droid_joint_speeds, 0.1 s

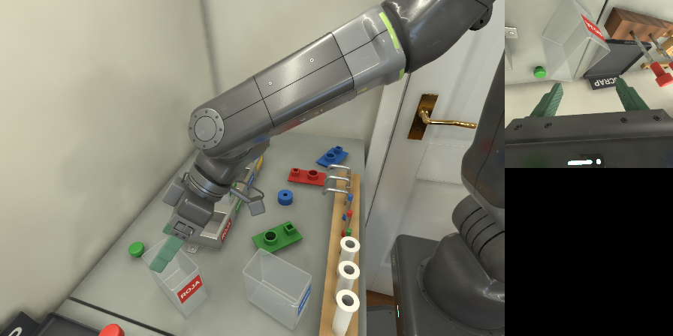R joints -16 25 91 39 29 -32, 589 174 160, 50 47 -73, -42 87 27, 82. Torso joints 454. Base. Camera 342 376 516, 29 -74 -61, -95 -32 -7

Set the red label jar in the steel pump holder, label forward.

[-0.29, 0.05, -0.08, -1.33, 0.22, 1.84, 0.25, 0.000, 0.000, 0.000, 0.00]
